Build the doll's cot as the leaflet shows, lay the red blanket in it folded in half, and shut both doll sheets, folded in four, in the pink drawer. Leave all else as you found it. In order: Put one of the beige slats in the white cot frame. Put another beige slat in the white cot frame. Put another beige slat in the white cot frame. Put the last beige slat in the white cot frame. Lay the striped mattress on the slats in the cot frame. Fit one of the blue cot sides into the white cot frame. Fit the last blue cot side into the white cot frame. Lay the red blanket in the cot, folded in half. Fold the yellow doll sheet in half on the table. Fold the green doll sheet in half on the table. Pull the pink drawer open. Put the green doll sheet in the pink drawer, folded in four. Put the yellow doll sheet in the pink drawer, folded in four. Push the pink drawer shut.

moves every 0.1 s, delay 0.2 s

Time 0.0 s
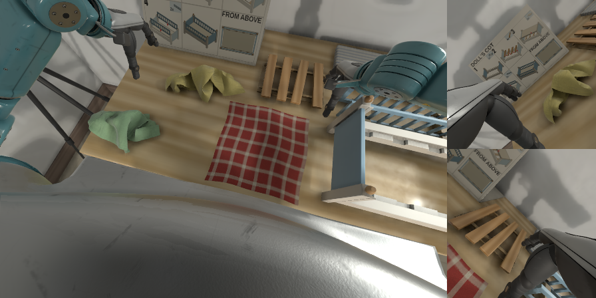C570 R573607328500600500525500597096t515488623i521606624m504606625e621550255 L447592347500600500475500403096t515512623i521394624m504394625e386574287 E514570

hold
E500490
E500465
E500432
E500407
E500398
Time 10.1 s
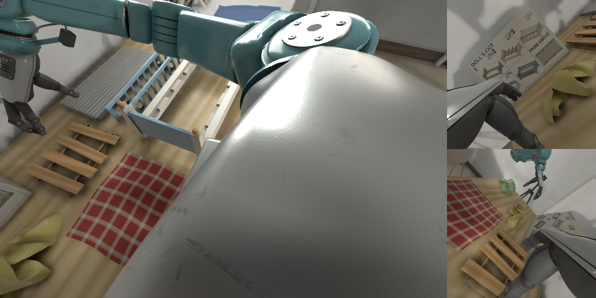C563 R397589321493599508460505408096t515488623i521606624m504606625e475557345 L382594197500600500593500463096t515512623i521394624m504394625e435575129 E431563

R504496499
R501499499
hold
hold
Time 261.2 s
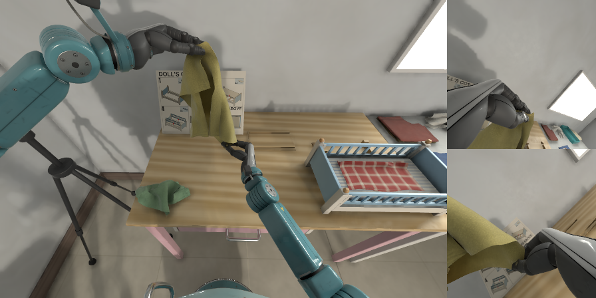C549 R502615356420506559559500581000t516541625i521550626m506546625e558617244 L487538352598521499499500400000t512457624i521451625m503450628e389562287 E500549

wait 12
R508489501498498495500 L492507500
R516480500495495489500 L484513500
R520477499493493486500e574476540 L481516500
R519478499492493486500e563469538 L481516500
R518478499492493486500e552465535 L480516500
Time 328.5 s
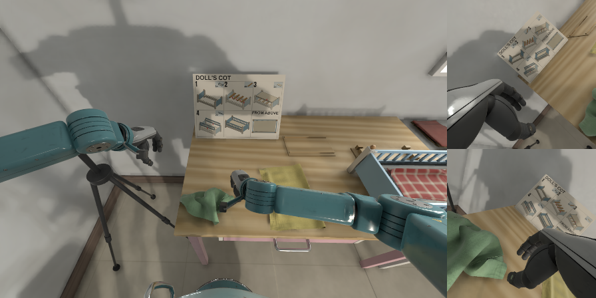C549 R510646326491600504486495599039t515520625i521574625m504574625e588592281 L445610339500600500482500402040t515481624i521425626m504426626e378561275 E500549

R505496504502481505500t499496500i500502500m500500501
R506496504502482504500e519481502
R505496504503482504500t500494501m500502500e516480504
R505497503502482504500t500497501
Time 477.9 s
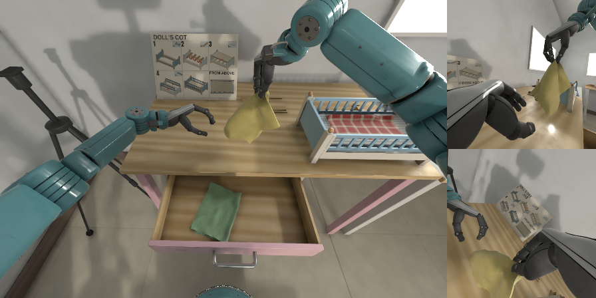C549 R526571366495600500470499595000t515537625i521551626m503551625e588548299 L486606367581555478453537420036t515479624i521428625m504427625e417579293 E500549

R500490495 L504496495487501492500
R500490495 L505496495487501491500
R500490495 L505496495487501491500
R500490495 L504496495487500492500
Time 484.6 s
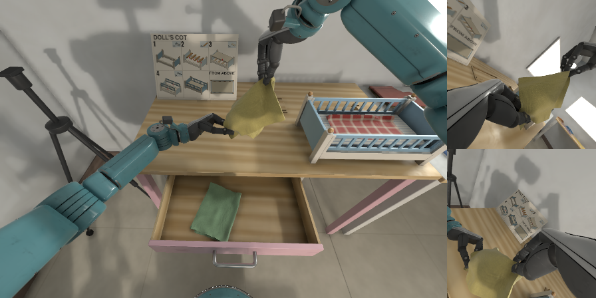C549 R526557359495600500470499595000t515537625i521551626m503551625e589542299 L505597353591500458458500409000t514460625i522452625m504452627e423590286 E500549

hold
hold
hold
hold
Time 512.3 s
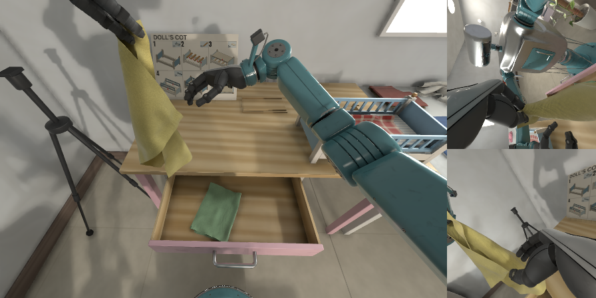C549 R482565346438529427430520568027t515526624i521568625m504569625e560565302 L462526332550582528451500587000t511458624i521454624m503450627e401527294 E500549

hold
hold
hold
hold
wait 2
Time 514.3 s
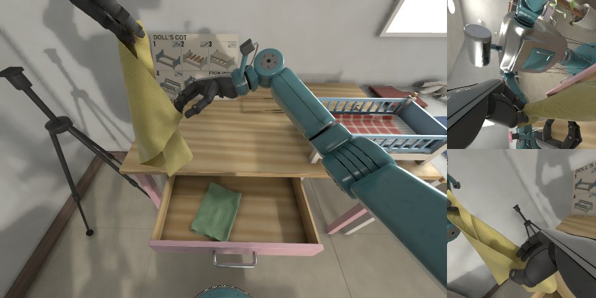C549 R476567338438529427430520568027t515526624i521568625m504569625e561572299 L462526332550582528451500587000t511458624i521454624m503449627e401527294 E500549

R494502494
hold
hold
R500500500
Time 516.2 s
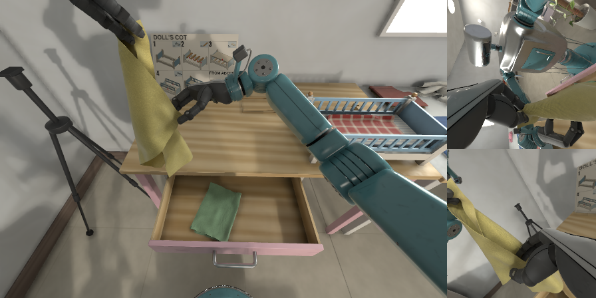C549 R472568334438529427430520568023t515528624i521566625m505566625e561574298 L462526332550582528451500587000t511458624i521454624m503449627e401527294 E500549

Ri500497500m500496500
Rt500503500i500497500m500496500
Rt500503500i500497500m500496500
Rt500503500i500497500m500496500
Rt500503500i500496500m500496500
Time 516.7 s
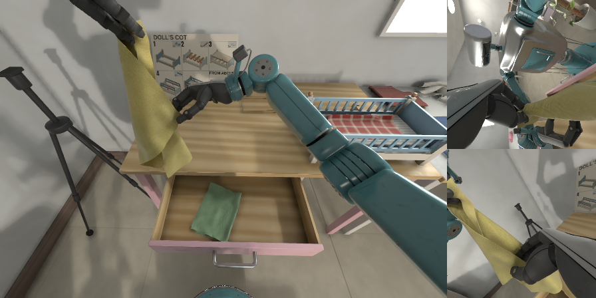C549 R472568334438529427430520568015t516532624i521562625m505561625e561574298 L462526332550582528451500587000t511458624i521454624m503449627e401527294 E500549

Rt499503500m500496500
Rt499503500i500496500m500496500
Rt500503500i500496500m500496500
Rt500503500i500496500m500496500
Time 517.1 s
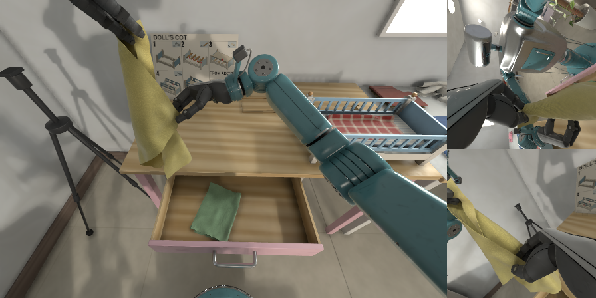C549 R472568334438529427430520568008t516535624i521559625m505557625e561574298 L462526332550582528451500587000t511458624i521454624m503449627e401527294 E500549

Rt500504500i500496500m500496500
Ri500496500m500495500
Rt500504500i500496500m500495500
Rt500505500i500495500
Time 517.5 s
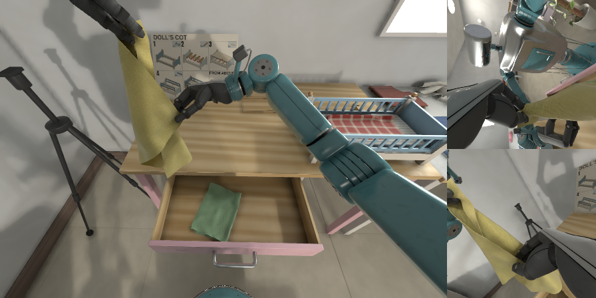C549 R472568334438529427430520568000t515538624i521555625m505552625e561574298 L462526332550582528451500587000t511458624i521454624m503449627e401527294 E500549

Rt500506500i500494499
Rt500507498m500497498
Rt501519493i498487495m500493496
Rt502529487i497481491m501489494
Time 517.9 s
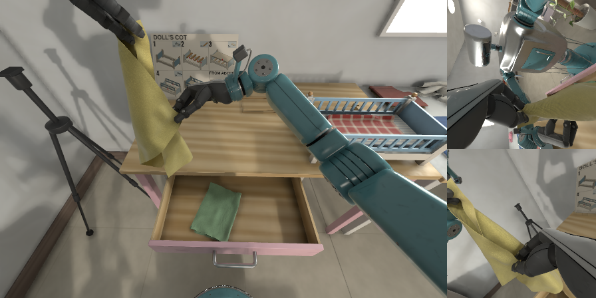C549 R472568334438529427430520568000t516539625i521553626m504549626e561574298 L462526332550582528451500587000t511458624i521454624m503449627e401527294 E500549

Rt503532485i497479490m501489494
hold
Rm502493496
hold
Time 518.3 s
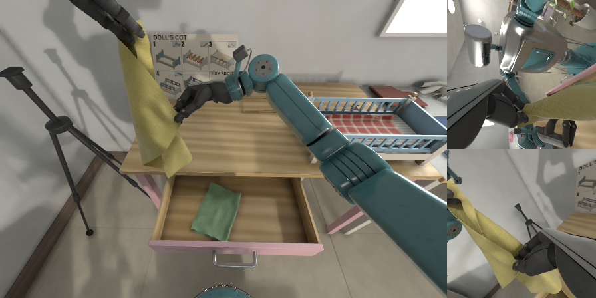C549 R473568334438529427430520568000t515542625i522550626m503544624e561574298 L462526332550582528451500587000t511458624i521454624m503449627e401527294 E500549

Rt504528486
R501500500m501490494
hold
hold
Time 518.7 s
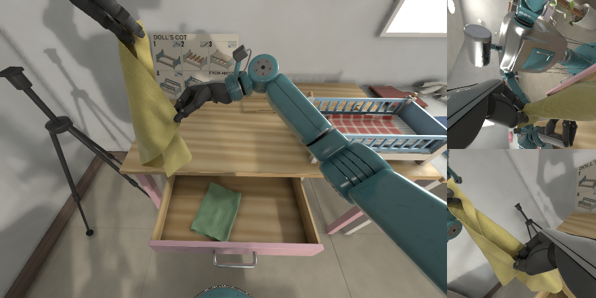C549 R472568334438529427430520568000t515544624i523551626m504547626e561574298 L462526332550582528451500587000t511458624i521455624m503449627e401527294 E500549

hold
hold
hold
hold
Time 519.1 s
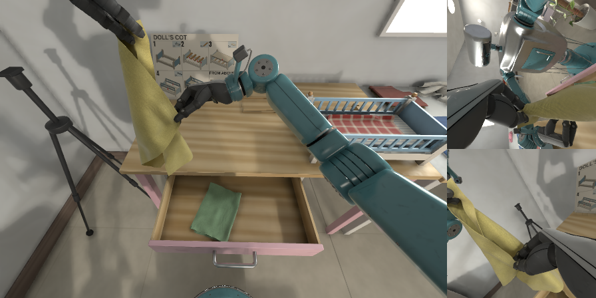C549 R472568334438529427430520568000t515544624i523551626m504547625e561575298 L462526332550582528451500587000t511458624i521455624m503449627e401527294 E500549

hold
hold
hold
hold
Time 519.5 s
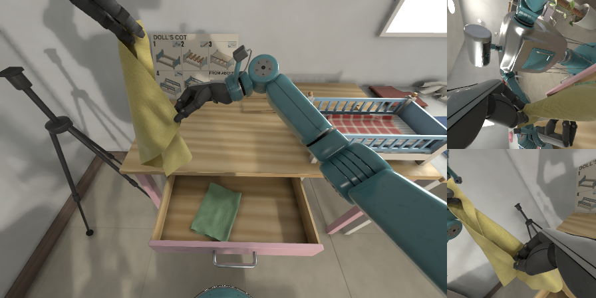C549 R472568334438529427430520568000t515544624i523551626m504547626e561575298 L462526332550582528451500587000t511458624i521455624m503449627e401527294 E500549

hold
R505497504503502500500 L498500502500494501500
R511493508506504500500 L495500505499489502500
R514491509508505500500 L494499506498486502500
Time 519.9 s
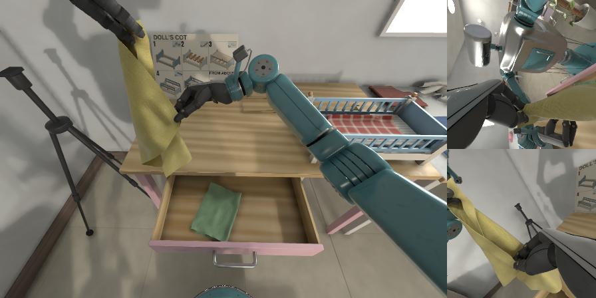C549 R473568334438530428430520568000t515544624i523551626m504547626e561575298 L462526332550582528450500587000t511458624i521455624m503449627e401527294 E500549

R513491509508505499500 L494499506498486501500
R513491509508505499500 L494499507498486501500
R513491510508505500500 L494499506498486501500
R513491509507505500500 L494499506499486502500
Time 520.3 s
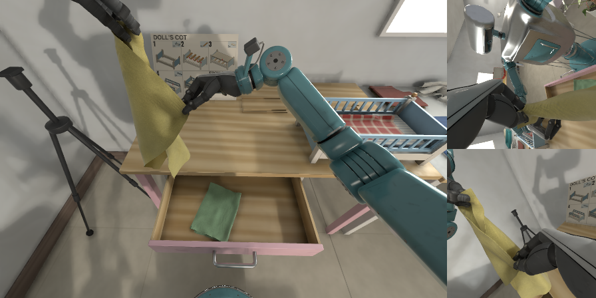C549 R478565338433538436435512575000t515544624i523551626m504547625e566574298 L459526335541584536434501575000t511458624i521454624m503450627e398527292 E500549

R512491508507505500500 L495500507499486502500
R512490508507506499500 L496500508498485502500e493495493
R511490507507506498500 L496500507498485501500
R510491506506505496500e513489502 L497499506498486501500
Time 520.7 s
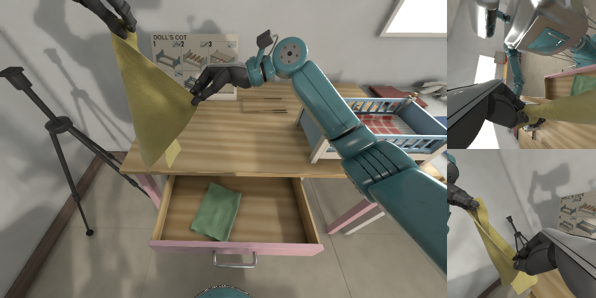C549 R483561342429544446441504581000t515544624i522551626m504547625e571573298 L457526338531586541420500560000t511458624i521454624m503450627e395526290 E500549

R508492505504505495500 L498500505498487500500
R508491505503505494500 L499500505497486500500
R507491505503506493500 L499500505497486500500
R507491504503506493500 L499500505497486500500
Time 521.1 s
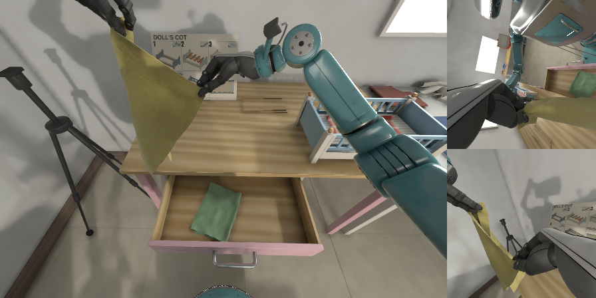C549 R487558345428553455448501585000t515544624i523551626m504547625e576569298 L455526341521588544409501542000t511458624i521454624m503450627e392524288 E500549

R506492504503505493500 L500501505497486500500
R506491504503505493500 L500501505497486500500
R507491504503505493500 L500500506497486500500
R507490504504506493500 L500500506498486500500
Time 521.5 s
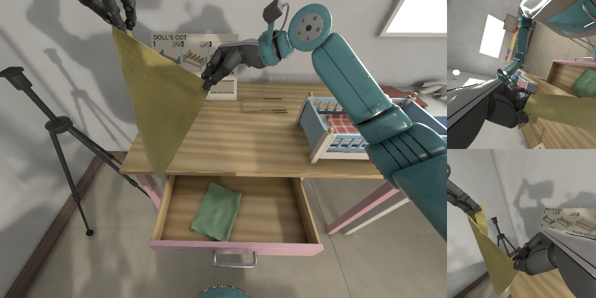C549 R490555347430561462454502589000t515544624i523551626m504547625e579564299 L455526343513589543403502524000t511458624i521454624m503449627e391524287 E500549

R506490504504506493500 L500501506498486500500
R506491503503506492500 L500501506497486500500
R507491504503505493500 L500501506497486501500e501493498
R507491504503505493500 L501501506497486501500e501491497
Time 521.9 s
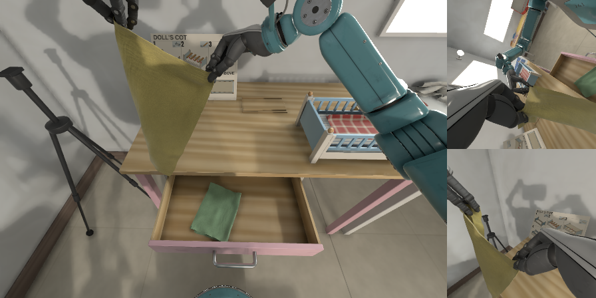C549 R493551349434569471462502592000t515544624i523551626m504547625e581558300 L454526345504591541400502504000t511458624i521454624m503449627e391522286 E500549

R506491503503505493500 L501501505497486500500
R505490503503506493500 L501502505497486500500
R506490503503506493500 L501502505498486500500
R506491503503505492500 L502502505498486500500
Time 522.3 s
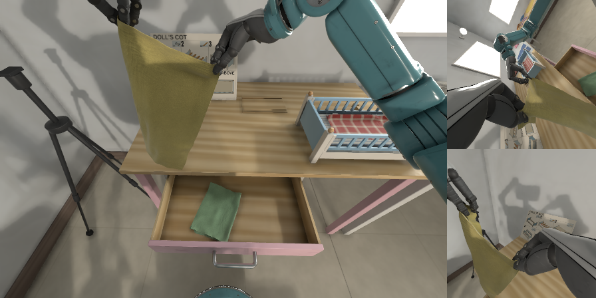C549 R496547351440578480470501595000t515544624i523551626m504547625e581552301 L454527348494593536402501480000t511458624i521454624m503449627e392519285 E500549

R505492502502505492500 L501502505497486499500
R503492502502505492500 L501502505497486498500
R503493502501504492500 L501502505498486498500
R504493501501504492500 L501503504498486498500
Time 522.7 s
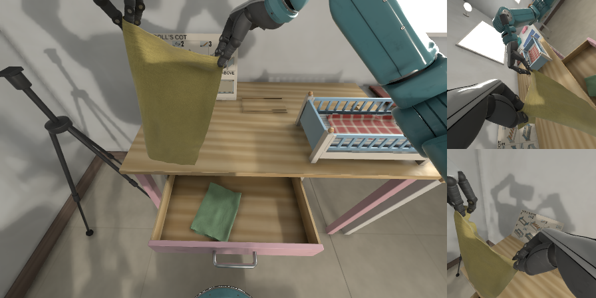C549 R498543352448585488478501597000t515544624i523551626m504547625e580545302 L455528350488595530408500461000t510458624i521454624m503449627e393517286 E500549

R504493501501505492500 L501503504498486498500
R503493502501505491500 L501503504498486498500
R503492502501504491500 L502504504498486498500
R503493501501504492500 L502504504498486497500
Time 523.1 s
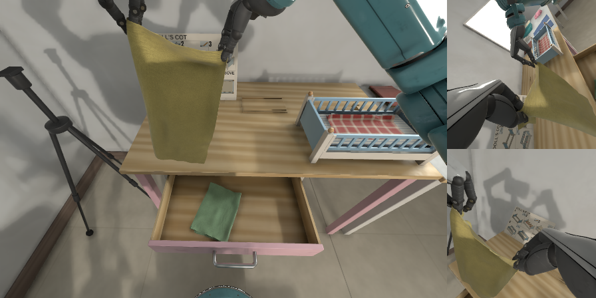C549 R500541353458590492485501599000t515544624i523551626m504547625e578539303 L455529351485596524418502442000t511457624i521454624m503449627e394516286 E500549

R504493501501505492500 L502503504498487497500
R504493501501505491500 L501503504498487498500e505493501
R503492501501504491500 L501504504497486498500
R502492501501504492500 L502504503498486498500
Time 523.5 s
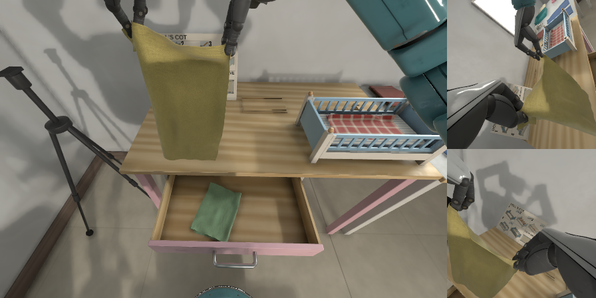C549 R502538354469595496491502600000t515544624i523551626m504547625e575533303 L456531353484597518431502427000t510457624i521454624m503449627e396515287 E500549

R503493501501505492500 L502504503498486498500
R503493501501505492500e493482497 L501503504498486498500
R503494501501504492500e493483497 L501503504498487498500
R502495500501502495500e495488498 L501502503499492499500
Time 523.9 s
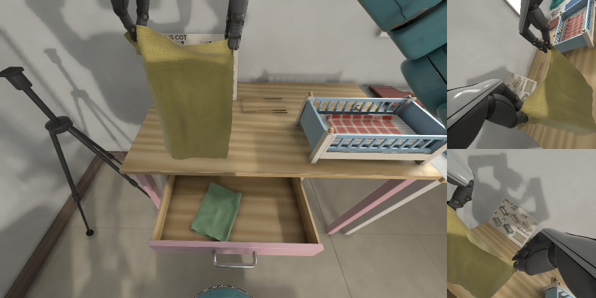C549 R504535354479598498497501600000t515544624i523551626m504546625e571527303 L456533354484598512446501416000t510457624i521454624m503449627e398513287 E500549

hold
L500500500500499500500
hold
R500500500
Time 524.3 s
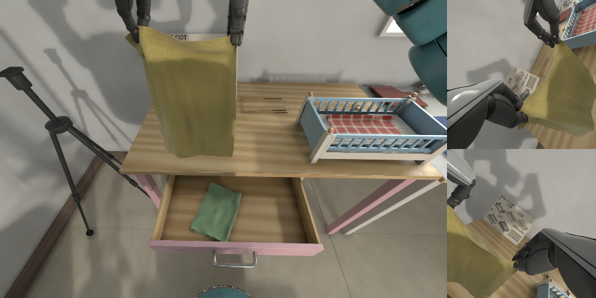C549 R505534354486599500501500600000t515545624i523551626m504546625e569522302 L457534355484598508457500410000t510457624i521455624m503449627e400512288 E500549

hold
hold
hold
hold
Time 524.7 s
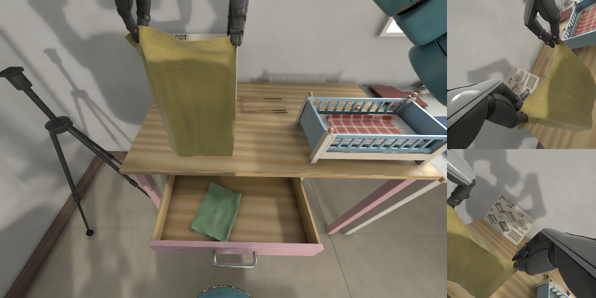C549 R505534354486599500501500600000t515545624i523551626m504546625e569522302 L457533355484598508457500410000t510457624i521455624m503449627e400512288 E500549

hold
hold
hold
hold
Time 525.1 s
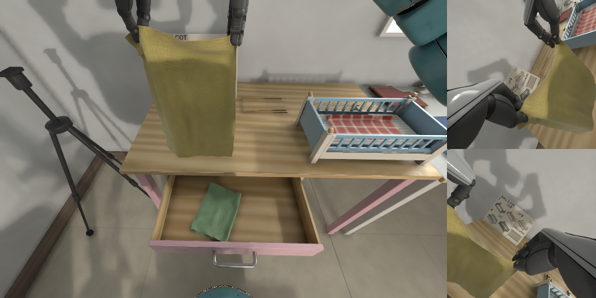C549 R505534354486599500501500600000t515545624i523551626m504546625e569522302 L457533355484598508457500410000t510457624i521455624m503449627e400512288 E500549

hold
hold
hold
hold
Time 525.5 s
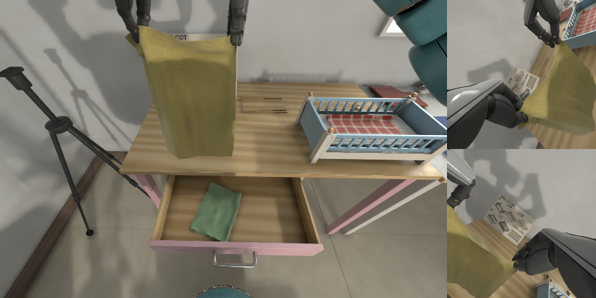C549 R505534354486599500501500600000t515545624i523551626m504546625e569522302 L457533355484598508457500410000t510457624i521455624m503449627e400512288 E500549

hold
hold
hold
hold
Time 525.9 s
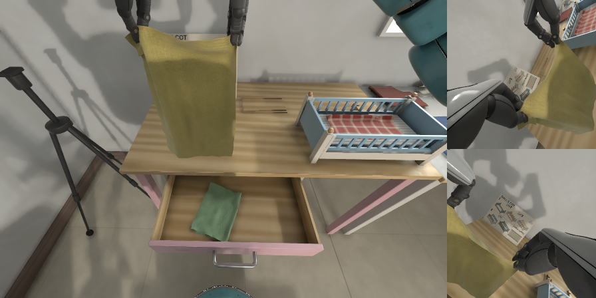C549 R505534354486599500501500600000t515545624i523551626m504546625e569522302 L457533355484598508457500410000t510457624i521455624m503449627e400512288 E500549

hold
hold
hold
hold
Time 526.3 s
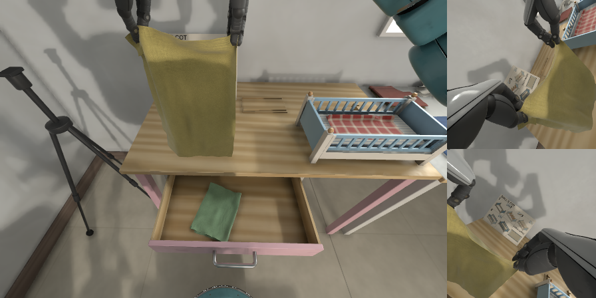C549 R505534354486599500501500600000t515545624i523551626m504546625e569522302 L457533355484598508457500410000t510457624i521455624m503449627e400512288 E500549

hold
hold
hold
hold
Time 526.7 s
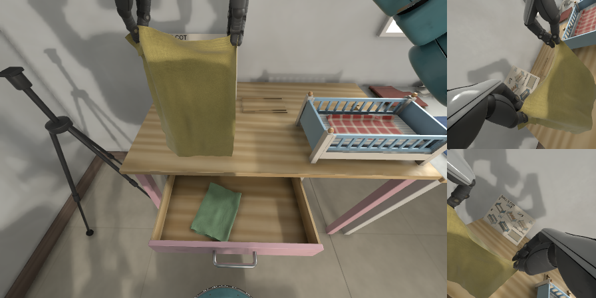C549 R505534354486599500501500600000t515545624i523551626m504546625e569522302 L457533355484598508457500410000t510457624i521455624m503449627e400512288 E500549

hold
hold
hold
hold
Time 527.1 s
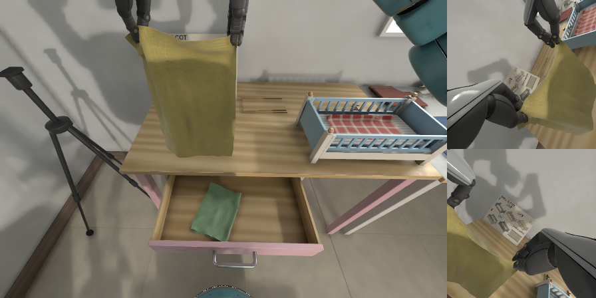C549 R505534354486599500501500600000t515545624i523551626m504546625e569522302 L457533355484598508457500410000t510457624i521455624m503449627e400512288 E500549

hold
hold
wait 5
R502501500 L501501499501498503500
R503501499500499501500 L503502498504496506500
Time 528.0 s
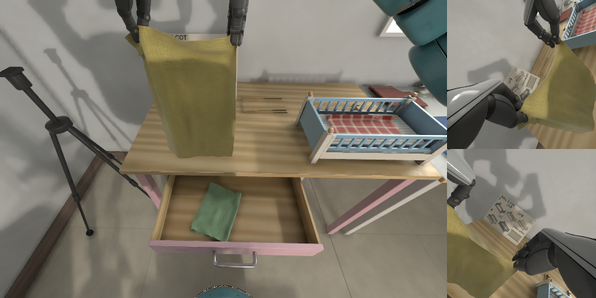C549 R505534354486599500501500600000t515545624i523551626m504546625e569522302 L457533355484598508457500410000t510457624i521455624m503449627e400512288 E500549

R504501499500498502500 L504501498505495508500
R504501499500498502500 L504501498505495508500
R504501499500498501500 L503501498505495508500
R504501499500498501500 L504502498505495508500
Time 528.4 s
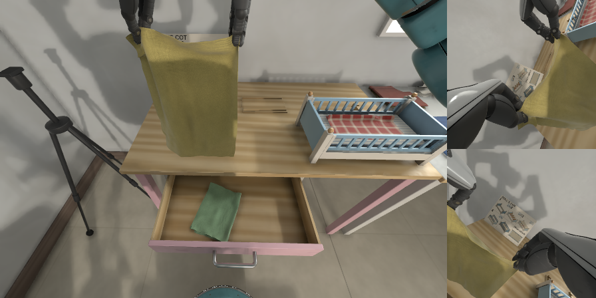C549 R506534354484599500499500600000t515545624i523551626m504546625e571523302 L457534355475596512462502408000t510457624i521455624m503449627e401511288 E500549

R504501498500498501500 L503502498505495508500
R504501498500498501500 L503501499505495507500
R503501499500497501500 L503501498505495508500
R504501499 L503502498505495508500
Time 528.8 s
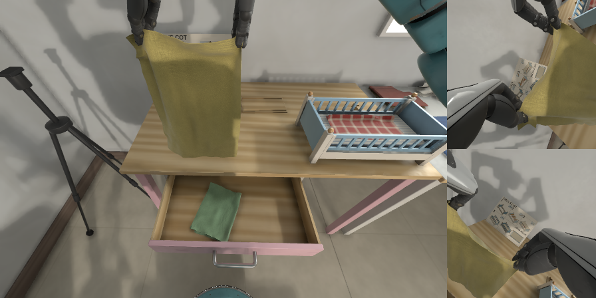C549 R508534354483598499496500600000t515545624i523551626m504547625e574524302 L458534354464592517468505405000t510457624i521454624m503449627e405508289 E500549

R504501499499498501500 L504502498505495508500
R504501499499498502500 L504502498505494508500e513491501
R504502499500498502500 L504501499505495508500
R504501498500498501500 L503501499505495508500
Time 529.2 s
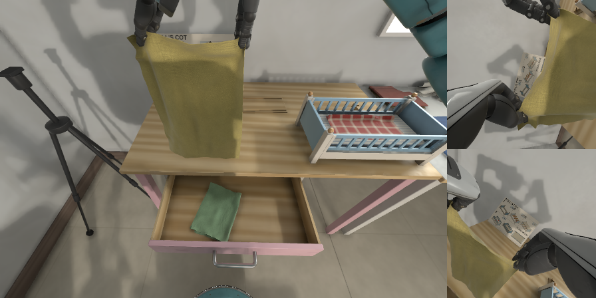C549 R509535353482598499493500600000t515545624i523551626m504547625e576525301 L459535353454586520474508404000t510457624i521455624m503449627e409506290 E500549

R504501499500498501500 L503502498505495507500
R503501499500498501500 L503502498505495508500
R504501499500498501500 L503502499505495508500
R504501499500498501500 L503502499504495507500
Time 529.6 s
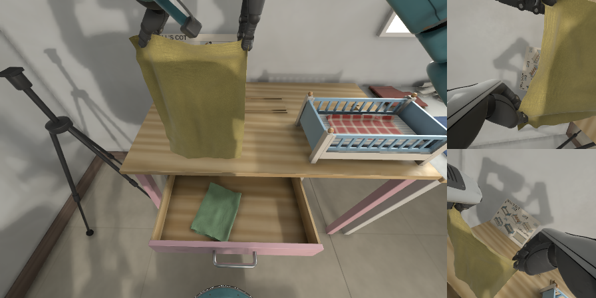C549 R511535353479598498490500599000t515545624i523551626m504547625e579527301 L460535353442578522481514403000t510457624i521455624m503449627e415503291 E500549

R502501499500498501500 L502501499503497504500
hold
hold
hold
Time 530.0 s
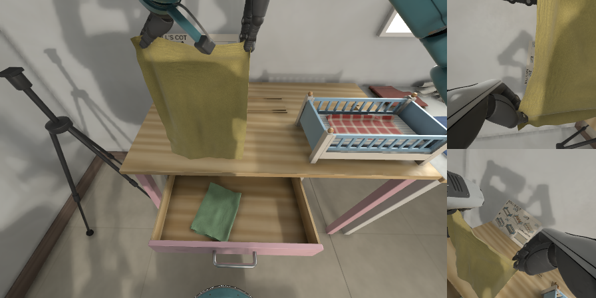C549 R512536352478597497487500599000t515545624i523551626m504547625e580528301 L461536352434572523485517403000t510457624i521455624m503449627e420502292 E500549

hold
hold
hold
R500500500
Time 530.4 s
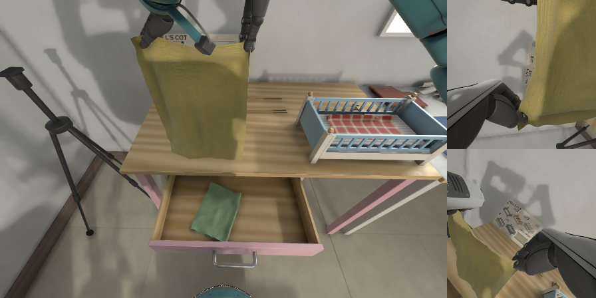C549 R512536352478597497487500599000t515545624i523551626m504547625e581529301 L461536352434572523485517403000t510457624i521455624m503449627e420502292 E500549

R501501500 L500501500500499500500
R502504500 L498504500500497500500
R502507499 L497508500500496500500
R502509499 L497509499500496500500
R503509499 L497508499500496499500
